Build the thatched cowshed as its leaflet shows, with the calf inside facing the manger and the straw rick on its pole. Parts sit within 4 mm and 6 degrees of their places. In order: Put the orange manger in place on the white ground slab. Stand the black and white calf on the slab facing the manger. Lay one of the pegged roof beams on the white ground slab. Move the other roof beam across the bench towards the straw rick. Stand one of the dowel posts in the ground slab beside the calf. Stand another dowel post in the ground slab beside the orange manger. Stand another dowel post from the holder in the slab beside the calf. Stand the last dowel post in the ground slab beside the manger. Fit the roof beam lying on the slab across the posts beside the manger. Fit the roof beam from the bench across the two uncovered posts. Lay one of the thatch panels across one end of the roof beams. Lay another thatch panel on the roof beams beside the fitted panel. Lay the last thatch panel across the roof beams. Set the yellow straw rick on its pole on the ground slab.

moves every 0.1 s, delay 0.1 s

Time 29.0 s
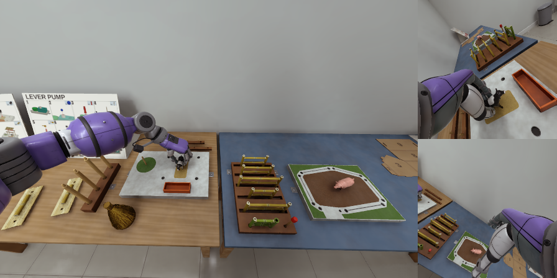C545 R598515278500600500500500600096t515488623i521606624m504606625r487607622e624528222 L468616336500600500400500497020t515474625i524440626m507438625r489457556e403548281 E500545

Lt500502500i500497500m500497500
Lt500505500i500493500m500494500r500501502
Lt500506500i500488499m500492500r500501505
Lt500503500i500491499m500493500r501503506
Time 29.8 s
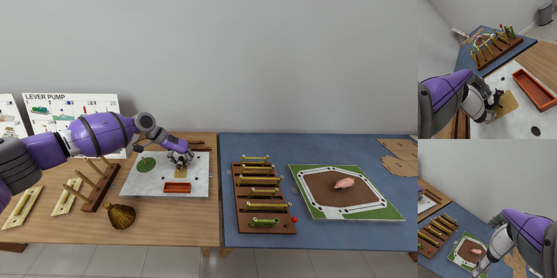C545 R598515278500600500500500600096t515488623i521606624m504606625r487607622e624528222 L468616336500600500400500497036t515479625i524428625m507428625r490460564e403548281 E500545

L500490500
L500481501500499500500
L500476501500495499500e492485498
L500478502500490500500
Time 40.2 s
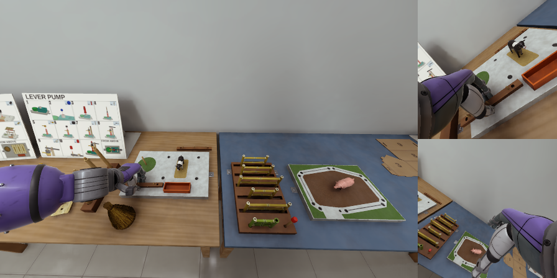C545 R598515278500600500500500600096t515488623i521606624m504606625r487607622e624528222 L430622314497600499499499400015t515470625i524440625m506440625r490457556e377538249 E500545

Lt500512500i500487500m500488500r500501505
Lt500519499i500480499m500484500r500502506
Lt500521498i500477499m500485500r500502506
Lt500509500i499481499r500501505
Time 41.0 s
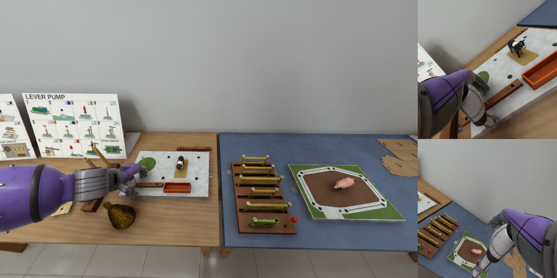C545 R598515278500600500500500600096t515488623i521606624m504606625r487607622e624528222 L430622313497600499499499400058t515490624i524414625m506419625r490460565e377538249 E500545

L504472505
L510470512500500499500
L520477524
L530488535
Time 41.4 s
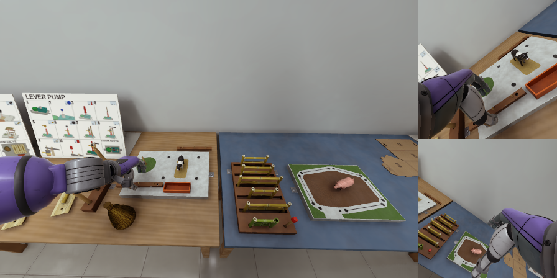C545 R598515278500600500500500600096t515488623i521606624m504606625r487607622e624528222 L431612316497600499499499400054t515488624i524419626m506419625r490460566e376535249 E500545

L535495540500500500500e525503548
L536496542e528501547
L535495541501499499500e530501543
L534496540
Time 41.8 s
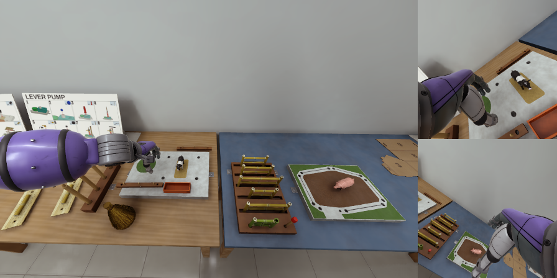C545 R598515278500600500500500600096t515488623i521606624m504606625r487607622e624528222 L443609329498600499499499400054t515488624i524419626m506419625r490460566e385536266 E500545

L534496539
L535495540
L535495541
L534496541e540500529
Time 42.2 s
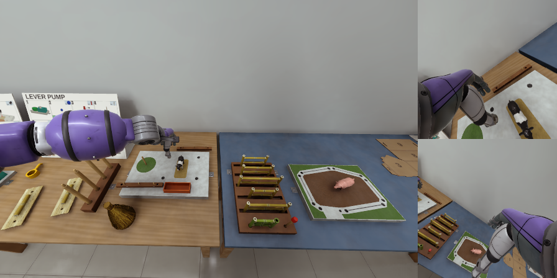C545 R598515278500600500500500600096t515488623i521606624m504606625r487607622e624528222 L459607348499600499499499400054t515488624i524419626m506419625r490460566e399537281 E500545

L535497541501499499500e543500527
L533501539e544503523
L529513533
L521524524
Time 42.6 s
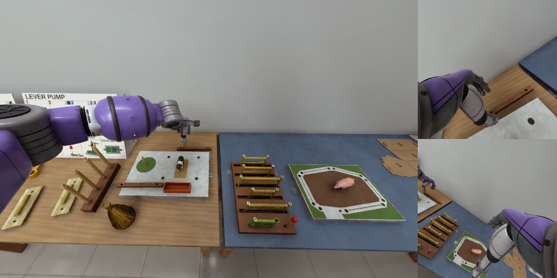C545 R598515278500600500500500600096t515488623i521606624m504606625r487607622e624528222 L471606362500600499500499400054t515488624i524419626m506419625r490460566e417538293 E500545

L511527513501500499500
L503522505
L499513501
hold
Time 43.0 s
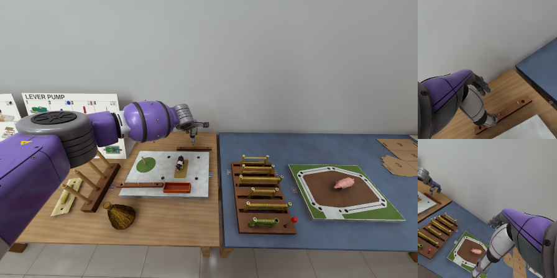C545 R598515278500600500500500600096t515488623i521606624m504606625r487607622e624528222 L478614371500600499500499400054t515488624i524419626m506419625r490460566e427544295 E500545

hold
hold
L500509501500500501500
L500516501
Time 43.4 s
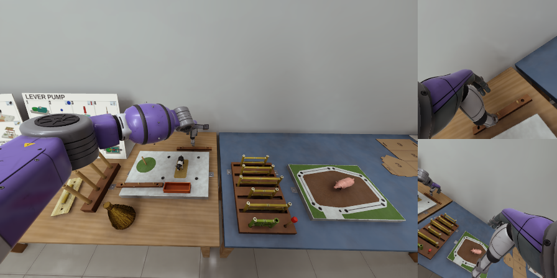C545 R598515278500600500500500600096t515488623i521606624m504606625r487607622e624528222 L478616371501600500500500400054t515488624i524419626m506419625r490460566e427545295 E500545

L501520501
L500516501
L500515500
L500513500
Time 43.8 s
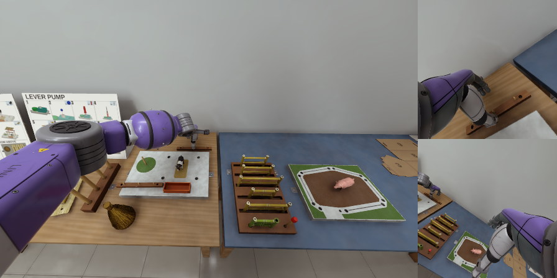C545 R598515278500600500500500600096t515488623i521606624m504606625r487607622e624528222 L478624372500600500500500400054t515488624i524419626m506419625r490460566e430549295 E500545

L500512500e505503500
L500511500
L500506500
hold
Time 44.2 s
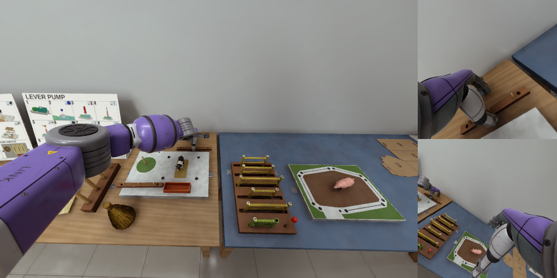C545 R598515278500600500500500600096t515488623i521606624m504606625r487607622e624528222 L478629372500600500500500400054t515488624i524419626m506419625r490460566e432551295 E500545

L500501500
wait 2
Lt500498500i500503500m500503500
Lt500495500i500505500m500505500
hold
Lt500496500i500505500m500505500
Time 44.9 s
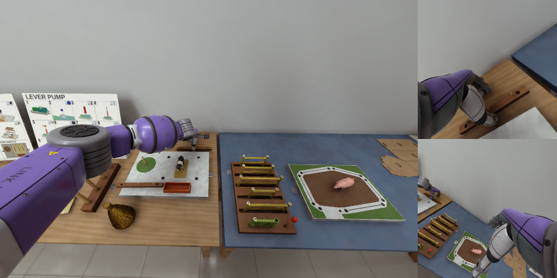C545 R598515278500600500500500600096t515488623i521606624m504606625r487607622e624529222 L479629372500600500500500400052t515487624i524420626m506420625r490460566e432551295 E500545

Lt500496500i500506500m500505500
Lt500496500m500505500
Lt500496500i500506500m500505500
Lt500496500i500506500m500505500
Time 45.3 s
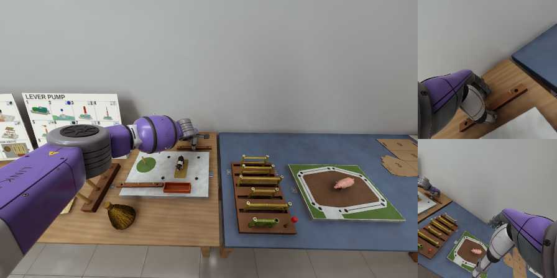C545 R598515278500600500500500600096t515488623i521606624m504606625r487607622e624529222 L478629372500600500500500400040t515481624i524425626m506428625r490460566e432551295 E500545

Lt500496500i500506500m500505500
Lt500496500i500507500m500505500
Lt500496500i500507499m500505500
L500501499t500496500i500508499m500505500
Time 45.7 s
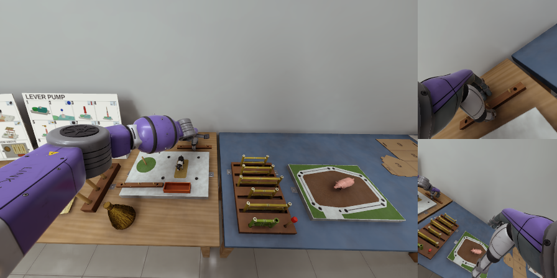C545 R598515278500600500500500600096t515488623i521606624m504606625r487607622e624528222 L478629372500600501500501400031t515477624i524430626m506433625r490460566e432551295 E500545

Lt500495500i500507500m500505500
Lm500505500
Lt500495500i500505500m500505500
Lt500495500i499507500m500505500
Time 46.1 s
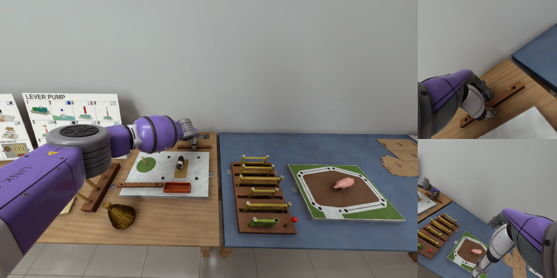C545 R598515278500600500500500600096t515488623i521606624m504606625r487607622e624529222 L478629372500600500500500400018t515473625i524439626m506440625r490460566e432551295 E500545

Lt499497500m500505500
Lt499500500i500505500m500500499
Lt500491498i499504498m500503498
Lt501484496i499506497m500506497r500500497
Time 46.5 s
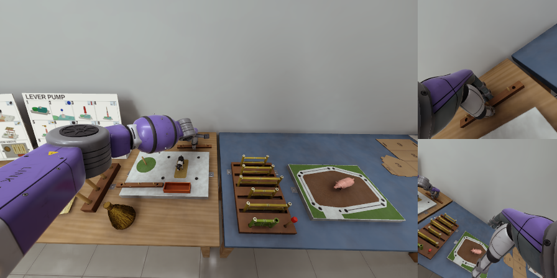C545 R598515278500600500500500600096t515488623i521606624m504606625r487607622e624529222 L478629372500600500500500400013t515471625i524443627m506443626r490460566e432551295 E500545

Lt502479493i498508496m499508496
Lr500500497
Li498510496m499509496r500500497
Lt502481494
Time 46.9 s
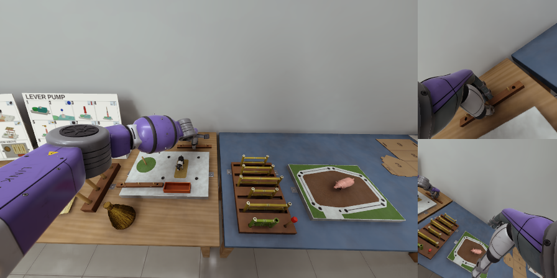C545 R598515278500600500500500600096t515488623i521606624m504606625r487607622e624528222 L478629372500600500500500400011t515469624i524443626m506443625r490460563e432551295 E500545

Lr500500497
L500499500
L500491500r500499497
L500481500
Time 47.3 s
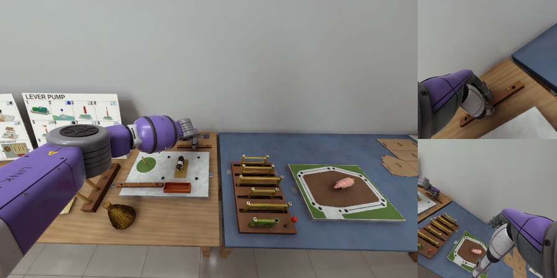C545 R598515278500600500500500600096t515488623i521606624m504606625r487607622e624528222 L478629372500600500500500400011t515469624i524444626m506444625r490460559e432551295 E500545

L499468496500502500500
L497461489500503500500r500499498
L495458479500504500500e468474496
L493461470499505500500e465474492
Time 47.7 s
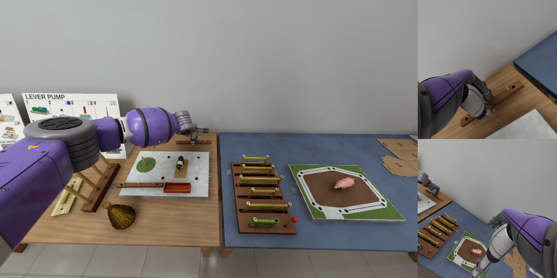C545 R598515278500600500500500600096t515488623i521606624m504606625r487607622e624528222 L478617370500600501498501400011t515469624i524444626m506444625r490459557e426545295 E500545

L492463467499505500500r500499500e465476489
L493466469499505500500e470480488
L494475476e479485490
L496482483499502500500
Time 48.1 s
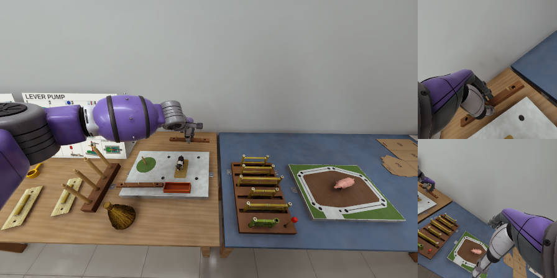C545 R598515278500600500500500600096t515488623i521606624m504606625r487607622e624528222 L475602357500600501491501400011t515469624i524444626m506444625r490457556e412536291 E500545

L498491491
hold
hold
hold
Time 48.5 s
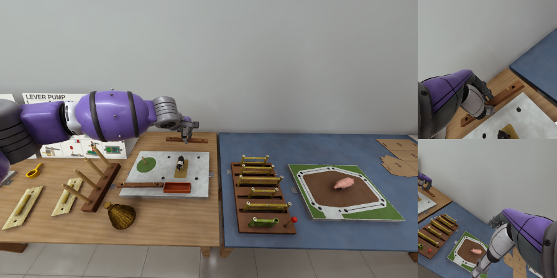C545 R598515278500600500500500600096t515488623i521606624m504606625r487607622e624529222 L474598353500600500490500401011t515469624i524444626m506444625r490457556e409533289 E500545

B496500500
B484499499
B468499498
B453498496
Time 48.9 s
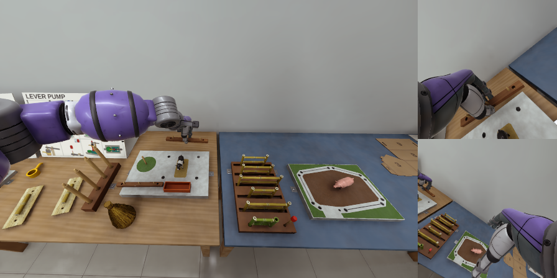C545 R598515278500600500500500600096t515488623i521606624m504606625r487607622e624528221 L474598352500600499490499401011t515469624i524444626m506444625r490457556e409533288 E500545

B444498496
B444498496
B452499497
B466499497
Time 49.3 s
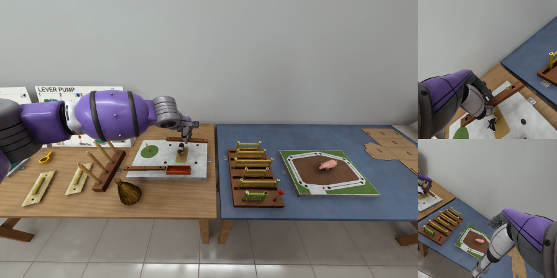C545 R598515278500600500500500600096t515488623i521606624m504606625r487607622e624529223 L474598353500600500490500401011t515469624i524444626m506444625r490457556e409533290 E500545

B483499499
hold
Lt503480494
hold
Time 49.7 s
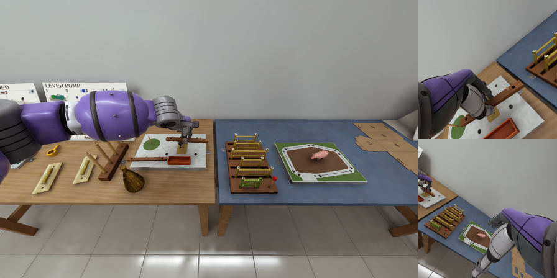C545 R598515278500600501500499600096t515488623i521606624m504606625r487607622e624529223 L474598353500600500490500401011t515469624i524444626m506444625r490457556e409533290 E500545

hold
hold
hold
hold
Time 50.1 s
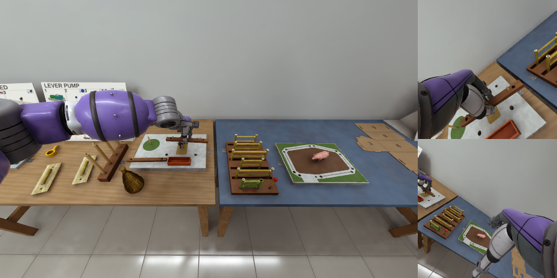C545 R598515278500600500500500600096t515488623i521606624m504606625r487607622e624529222 L474598353500600500490500401011t515469625i524444626m506444625r490457556e409533289 E500545

L498505493500501500500
L496510484500502500500
L494517474500504500500
L493521468500506500500
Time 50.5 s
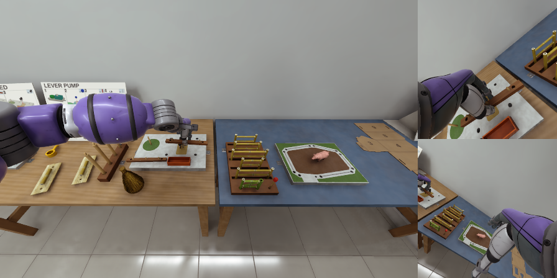C545 R598515278500600500500500600096t515488623i521606624m504606625r487607622e624529222 L473600350500600500489500401011t515469625i524444626m506444625r490457556e407534288 E500545

L491525463500506500500
L491527460500506500500e481511482
L491528458500506500500e481511481
L491527459499507500500e482512481
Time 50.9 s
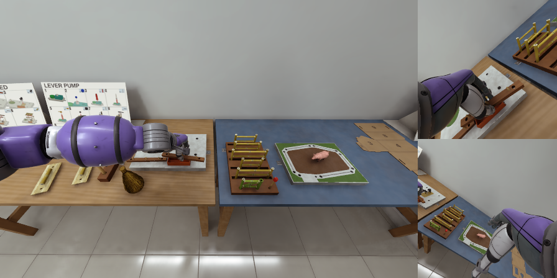C545 R598515278500600500500500600096t515488623i521606624m504606625r487607622e624529222 L471608338500600500481500402011t515469625i524444626m506444625r490457556e399539281 E500545

L491528463499506500500e485514482
L493527469500506500500e488513484
L496522481500504499500e494510490
L498519490499503500500
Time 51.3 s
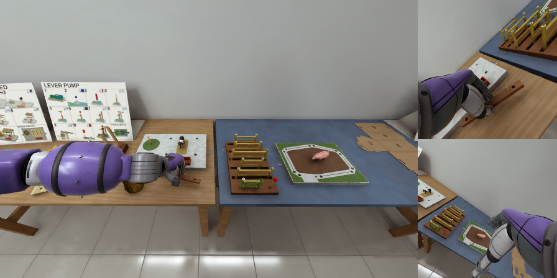C545 R598515278500600500500500600096t515488623i521606624m504606625r487607622e624529222 L467620321500600501472500404011t515469625i524444626m506444625r490457556e393544274 E500545

L499510498
L500504500
hold
L500500500
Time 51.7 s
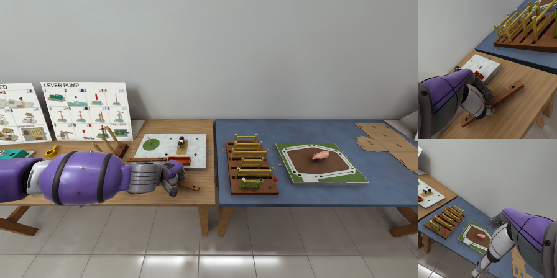C545 R598515278500600500500500600096t515488623i521606624m504606625r487607622e624528222 L466625318500600500469500405011t515469625i524444626m506444625r490457556e393546273 E500545

hold
L500504500
L500507500500500501500
L500509500
L501508500500500502500
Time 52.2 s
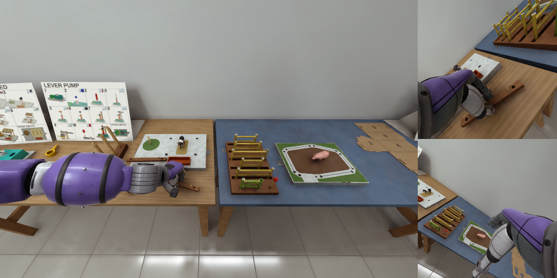C545 R598515278500600500500500600096t515488623i521606624m504606625r487607622e624528222 L466627318499600500469499405011t515469625i524444626m506444625r490457556e393547273 E500545

L501506500
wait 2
Lt503485496i498508498m500506498
Lt501495499i499503499m500502499
Lt500501500i500499500m500499500
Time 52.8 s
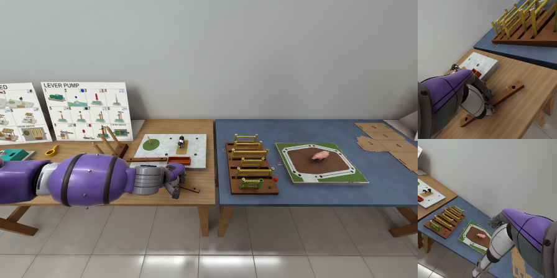C545 R598515278500600500500500600096t515488623i521606624m504606625r487607622e624528222 L467629318498600500469499405011t515470625i524444626m506444625r490457556e394549274 E500545

Lt500501500i500498500
Lt500501500i500498500m500498500
Lt500501500i500497500m500497500
Lt500505500i500492500m500493500r500501501
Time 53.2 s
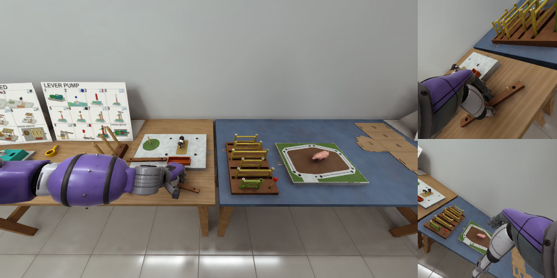C545 R598515278500600500500500600096t515488623i521606624m504606625r487607622e624528222 L467629318498600500469499405015t515472625i524442626m506442625r490457556e394549274 E500545

Lt500510499i501484499m500488500r500501505
Lt500512499i500482499m500488500r500502506
Lt500507499i499485499r500502506
Lt500499500i499497500m500497500r500501505
